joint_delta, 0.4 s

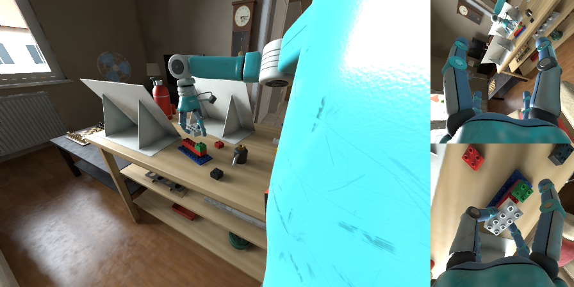R joints 35 60 -30 80 69 -97 -53, 453 -475 107, -11 1 -99, 37 93 -4, 26, tips 0 -19 123, 76 0 122, 0 21 123, -76 0 122. L joints 26 48 17 101 -60 92 -150, 421 311 406, 13 -96 -26, -96 -7 -26, 126, tips 0 73 123, 73 0 123, 0 -73 123, -73 0 123. Torso joints 482. Base. Head -60 30. Camera 122 -78 340, 44 -75 -50, -86 -51 0

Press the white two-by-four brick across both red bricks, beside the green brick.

R505467476453474536448485t500512494i501500500m500482491r500500500 L500500500499500501499500 E500500
